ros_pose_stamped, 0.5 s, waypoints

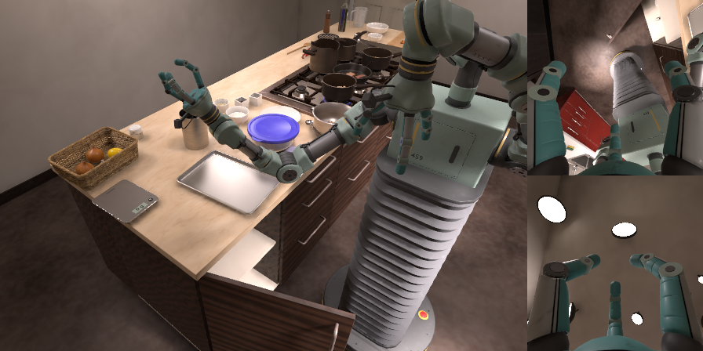R 519 -657 1482, 39 -40 83, -17 85 50, 49, tips 0 -33 146, 28 17 147, -28 17 147. L 452 -43 1469, 0 0 -100, 0 -100 0, 142, tips 0 82 147, 71 -41 147, -71 -41 147. Camera 1083 106 1876, -61 -47 -64, -61 79 0
right_pose: {position: {x: 0.5185, y: -0.6567, z: 1.4824}, orientation: {x: 0.237, y: 0.174, z: 0.135, w: 0.946}}
right_gripper: {position: 0.0495}
right_thumb: {thumb_x: 0.0000, thumb_y: -0.0328, thumb_z: 0.1465}
right_index: {index_x: 0.0282, index_y: 0.0167, index_z: 0.1466}
right_middle: {middle_x: -0.0281, middle_y: 0.0165, middle_z: 0.1466}
left_pose: {position: {x: 0.4516, y: -0.0428, z: 1.4690}, orientation: {x: -1.000, y: -0.001, z: 0.001, w: 0.000}}
left_gripper: {position: 0.1421}
left_thumb: {thumb_x: 0.0000, thumb_y: 0.0820, thumb_z: 0.1466}
left_index: {index_x: 0.0711, index_y: -0.0410, index_z: 0.1465}
left_middle: {middle_x: -0.0711, middle_y: -0.0410, middle_z: 0.1465}

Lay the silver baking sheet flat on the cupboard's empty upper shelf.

right_pose: {position: {x: 0.6144, y: -0.6488, z: 1.4052}, orientation: {x: 0.164, y: 0.601, z: -0.038, w: 0.781}}
right_gripper: {position: 0.0501}
right_thumb: {thumb_x: 0.0000, thumb_y: -0.0331, thumb_z: 0.1466}
right_index: {index_x: 0.0285, index_y: 0.0169, index_z: 0.1467}
right_middle: {middle_x: -0.0284, middle_y: 0.0168, middle_z: 0.1467}
left_pose: {position: {x: 0.4513, y: -0.0425, z: 1.4687}, orientation: {x: -1.000, y: -0.001, z: 0.001, w: 0.000}}
